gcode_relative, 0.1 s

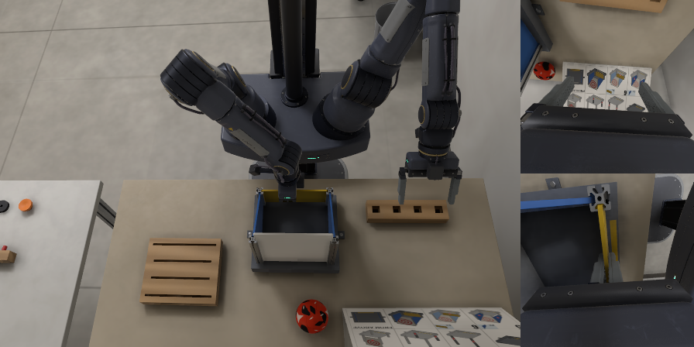R 311 -14 938, 0 0 -100, -100 0 0, 4. L 380 335 1066, 58 0 -82, -1 100 0, 110. Base. Camera 821 32 2072, -45 -10 -89, -4 99 -9

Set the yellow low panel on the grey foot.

T1 G91 G1 X-0.3 Y-0.4 Z-1.5 A0.0 B0.0 C0.0 S0.0
